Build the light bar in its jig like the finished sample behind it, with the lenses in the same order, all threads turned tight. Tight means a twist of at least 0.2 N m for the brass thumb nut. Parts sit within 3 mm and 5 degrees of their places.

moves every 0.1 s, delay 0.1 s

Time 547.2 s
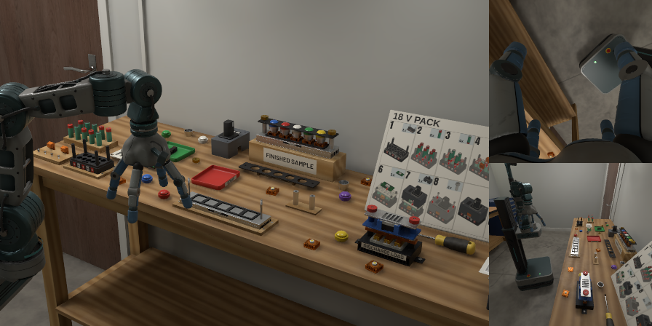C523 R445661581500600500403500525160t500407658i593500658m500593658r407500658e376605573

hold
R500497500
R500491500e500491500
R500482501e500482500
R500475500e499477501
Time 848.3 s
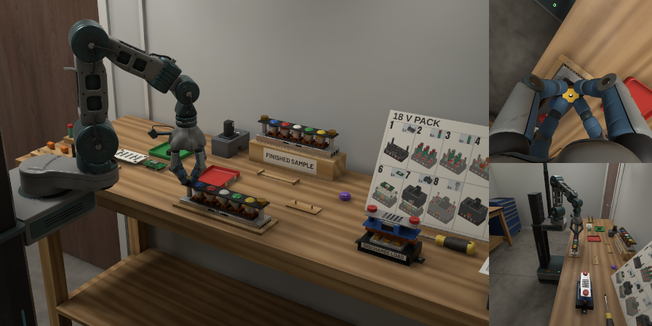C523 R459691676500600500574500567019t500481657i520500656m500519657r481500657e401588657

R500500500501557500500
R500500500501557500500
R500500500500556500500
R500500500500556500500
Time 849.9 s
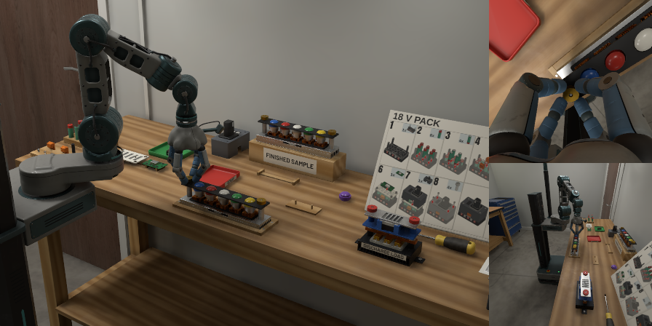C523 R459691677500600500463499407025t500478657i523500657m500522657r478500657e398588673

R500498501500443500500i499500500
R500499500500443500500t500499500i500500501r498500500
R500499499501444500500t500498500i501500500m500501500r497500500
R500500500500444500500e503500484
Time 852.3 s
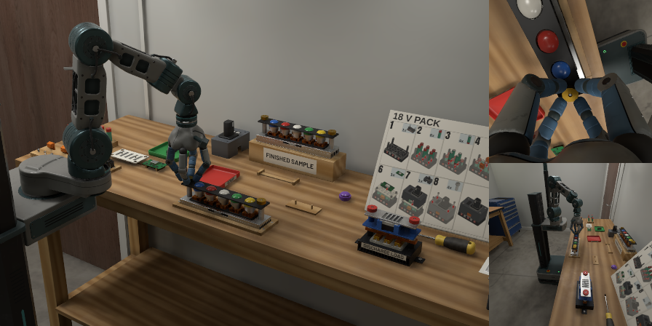C523 R459691677500600500400500504022t500480658i521500658m500521658r479500658e403588650

R500499500500498500500t500501499i499500499m500498499r501500499
R500500500t500506497i494500496m500491496r508500496
R500500500500504500500t500511496i488500493m500485494r515500493
R500500500500524500500t500512494i484500491m500482491r518500491
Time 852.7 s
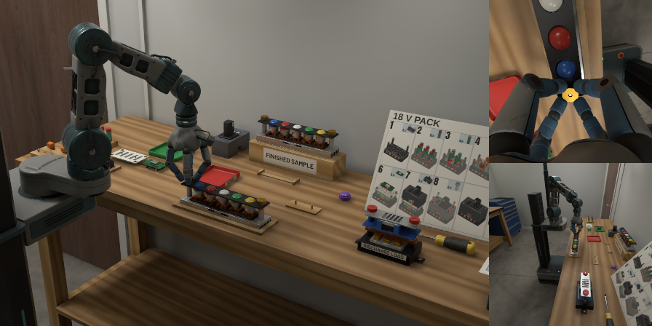C523 R459691676500600500400500499021t500480657i520500658m500520657r480500658e403588650

R500500500500545500500t500512495i484500492e500500500
R500500500500554500500t500512494i483500491m500481490r518500490
R500500500500556500500t500513494i481500490m500479489r520500489
R500500500500557500500t500515492i479500488m500476487r523500487
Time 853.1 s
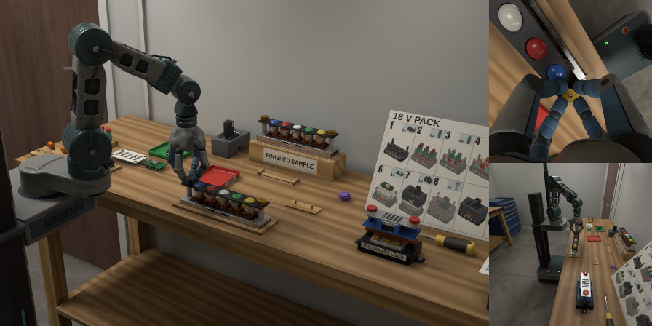C523 R459691676500600500413500550018t500481657i519500657m500519657r481500657e403588650

R500500500500557500500i478500487
R500500500500556500500i478500488
R500500500500556500500
R500500500500557500500
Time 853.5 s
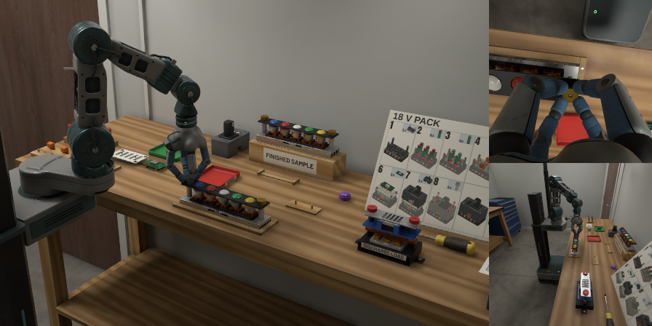C523 R459692676500600500479500598018t500482657i518500657m500519657r481500657e402588653

R500500500500557500500
R500500500500557500500e499500506
R500500500500556500500
R500500500500556500500
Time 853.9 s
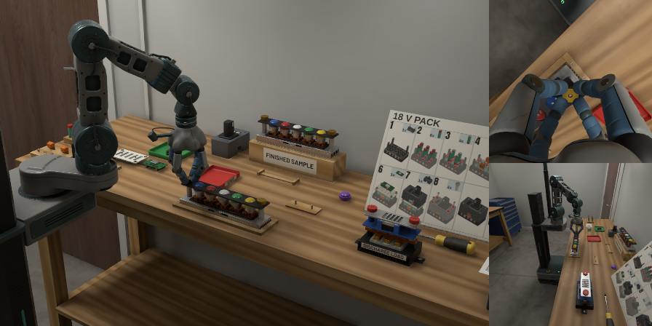C523 R459692676500600500559500581018t500482657i518500657m500518657r481500657e401588656

R500500500500557500500
R500500500500557500500
R500499500500556500500
R500499500500556500500
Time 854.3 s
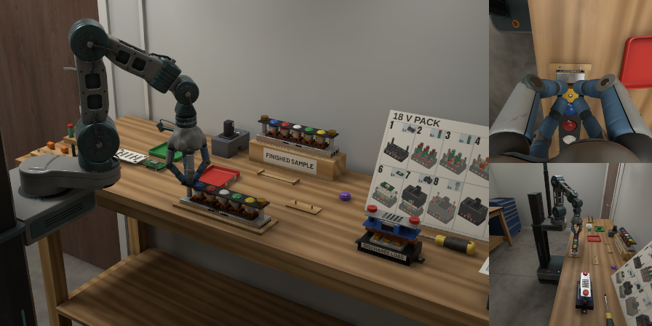C523 R459692677500600500599500511018t500482657i518500657m500518657r481500657e400588660

R500500500501557500500e498500508
R500500500501557500500
R500499500500556500500t500515493m499476486
R500499500500556500500
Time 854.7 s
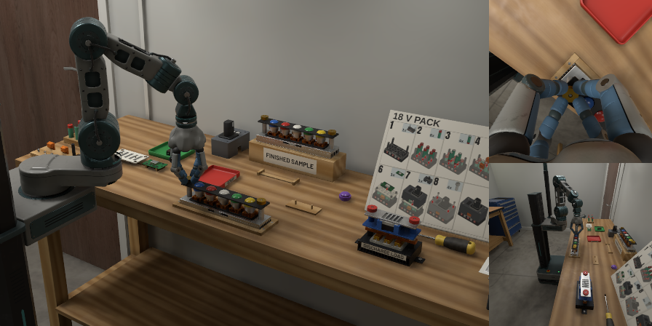C523 R459692676500600500575500433018t500482657i518500657m500518657r481500657e399588664

R500499500500556500500
R500499500500557500500
R500500500500557500500t500511495i483499491m499481490r518499491e498500511
R500499500500556500500t500504498i494500497m500493497r506500497
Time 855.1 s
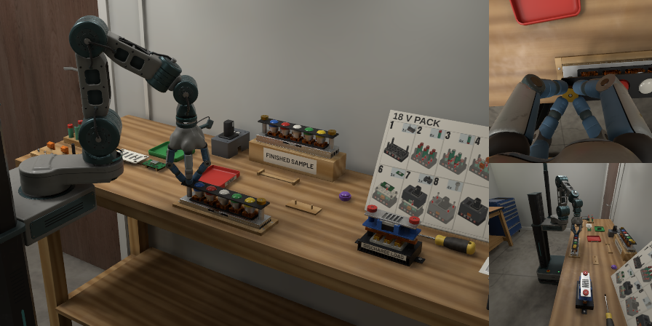C523 R459692676500600500490500400018t500482657i518500657m500518657r481500657e398588671

R500499500500549500500t500499500i501500500m500501500r499500500
R500499501499511500500t500497500i503500500m500503500r497500500
R500498500499470500500t500496500i504500500m500504500r496500500
R500498499500449500500
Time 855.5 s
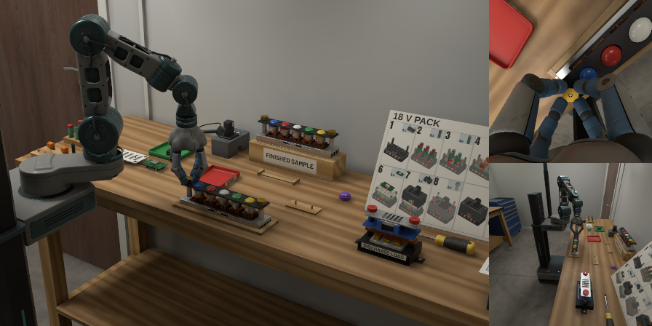C523 R459691677500600500447500415022t500480657i521500657m500521658r479500657e398588674

R500498500500445500500e500500484
R500499500500445500500t500499500m500502500
R500499500501446500500t500499500i501500500r499500500
R500499500501446500500t500499500i501500500
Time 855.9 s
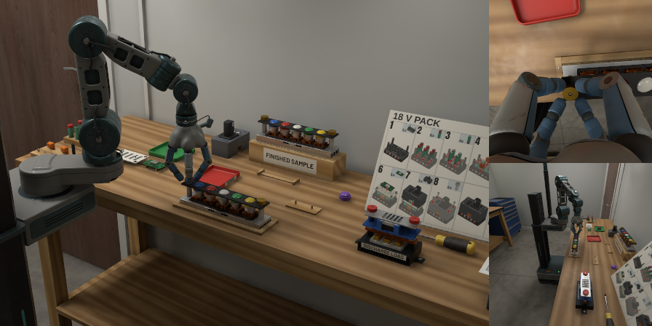C523 R459691676500600499522499402028t500476657i523500657m500523657r476500657e398588668

R500499500500445500500t500499500m500501500r499500500
R500500500500445500500i501500500
R500500500500446500500
R500500500500446500500
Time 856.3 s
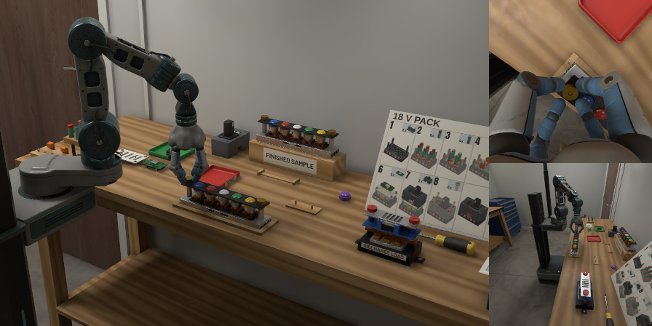C523 R459690677500600500590500457030t500475657i524500657m500525657r475500657e399588662

R500500500500446500500
R500500500500446500500e505500487
R500500500500445500500
R500501500500445500500
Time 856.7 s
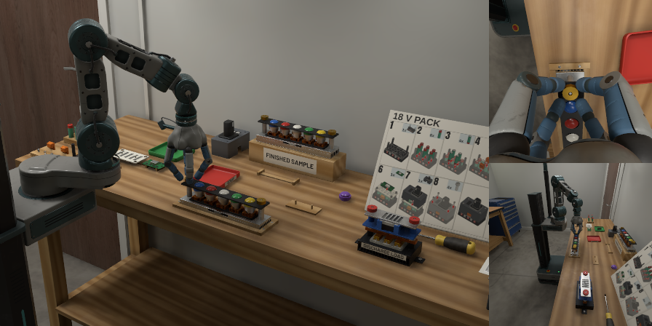C523 R459691677500600500597500525031t500475657i525500657m500525657r475500657e400588659

R500502500499446500500
R500502500499446500500
R500501500500446500500t500504500i496500500m500495500r505500500
R500501500500446500500
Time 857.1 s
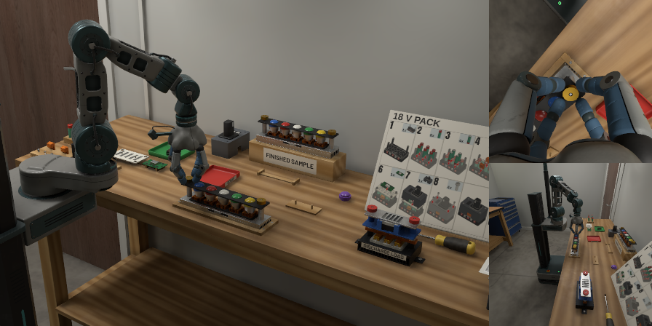C523 R459691676500600499549500587031t500475657i525500657m500525657r475500657e401588655

R500502500500449500500t500504500m500495500r505500500
R500501500500468500500t500505500i496500500m500499500r505500500
R500500500500488500500i496500500r505500500
Rt500501500i499500500m500498499r501500499
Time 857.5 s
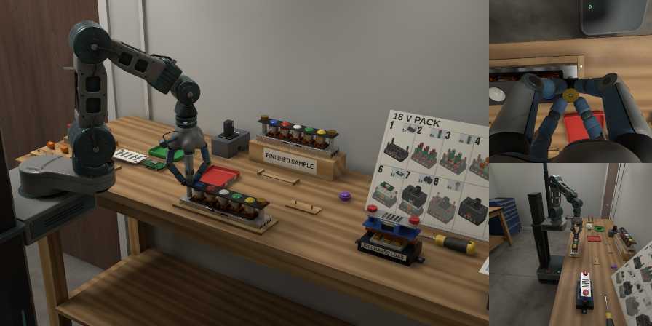C523 R459692676500600500484500599022t500480657i521500657m500521658r480500658e402588653

Rt500505497i491500496m500488495r510500495
R499500500500504500500t500511493i482500490m500479489r519500489
R500500500500523500500t500515491i476500486m500475486r524500486
R500500500500544500500t500514492i478500487
